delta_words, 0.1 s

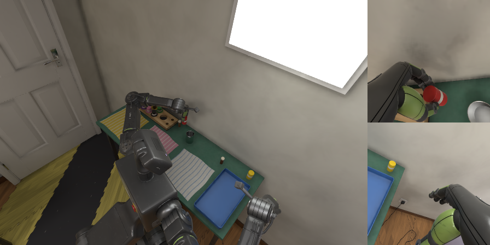R 345 821 307, 0 100 0, 83 0 56, 96, tips 15 -12 123, 21 106 124, 4 106 125, -13 107 122, -28 104 102. L 48 926 933, 1 100 0, -25 0 -97, 26, tips 15 -26 124, 24 -67 126, 6 -66 125, -10 -43 56, -22 -41 51. Base. Camera 1076, 3 72 69, 100 -5 0

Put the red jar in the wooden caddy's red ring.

R right 0 tipaway 0 L left 35 away 35 ccw 3 close 14t502484496i499510498m500506498r500500500l500500500
